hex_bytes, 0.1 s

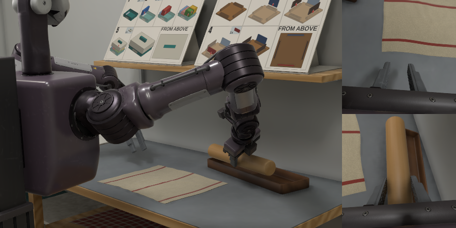R 195 448 1691, 1 70 71, 74 -48 46, 45. L -128 458 1899, 35 85 -40, -74 0 -67, 33. Base. Camera 521, -1 18 98, 100 4 0

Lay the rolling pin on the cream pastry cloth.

8B472180088181782BBA8800800800800800800B33800800800
